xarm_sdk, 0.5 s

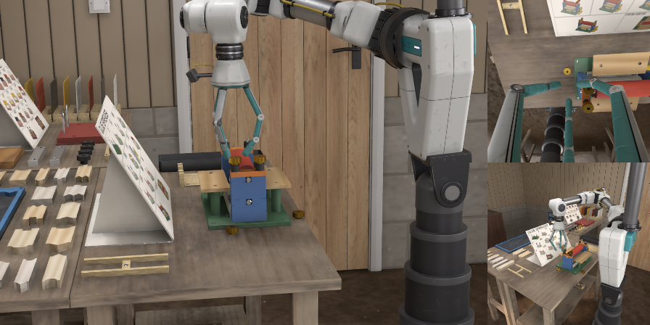R 429 -130 187, 0 1 -100, -57 -82 0, 39, tips 0 -25 199, 23 13 200, -23 13 199. Base. Camera 634 1594 588, -13 -96 -24, -99 14 -2
arm.set_servo_cartesian([429.5, -130.1, 186.9, -179.9, 0.4, -34.4])
arm.set_gripper_position(190)
arm.move_thumb(0.0, -25.5, 198.9)
arm.move_index(22.7, 12.7, 199.5)
arm.move_middle(-22.8, 13.3, 199.3)
base.move(0.0, 0.0, 0.0)

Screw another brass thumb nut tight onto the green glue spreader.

arm.set_servo_cartesian([439.2, -122.4, 80.2, -179.9, 0.0, -14.8])
arm.move_thumb(0.0, -25.1, 199.0)
arm.move_index(22.6, 12.7, 199.6)
arm.move_middle(-22.4, 13.6, 199.2)
